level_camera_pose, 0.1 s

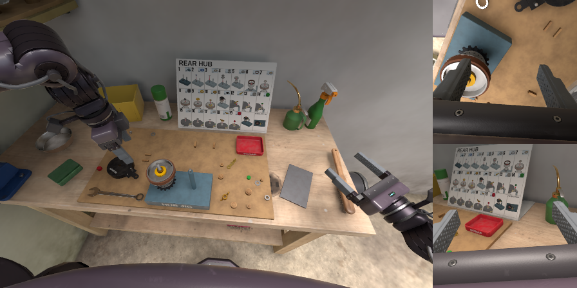R 359 408 258, -44 0 90, 90 0 44, 110. L -262 400 311, 10 99 4, -36 0 93, 78. Base. Camera 623, 0 78 63, 100 0 0
R590602315456500590590500544110 L435600328510599504464500593078 B500500500

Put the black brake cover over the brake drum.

L424607333506600502471500596110
